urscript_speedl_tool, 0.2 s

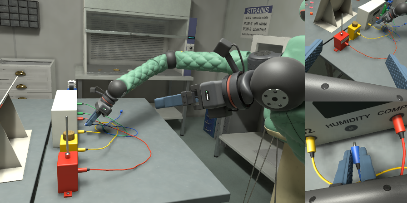R -268 451 1099, -59 79 -17, -28 0 96, 13. L 68 150 524, -69 37 62, 69 7 72, 110. Camera 512, 2 28 96, 100 -7 0

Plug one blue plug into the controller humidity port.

speedl(in_tool([0.032, 0.000, 0.032, 0.00, 0.00, 0.00]), a=5) # right
rq_move(255) # right
speedl(in_tool([0.000, -0.001, 0.001, 0.00, 0.00, 0.00]), a=5) # left
rq_move(0) # left
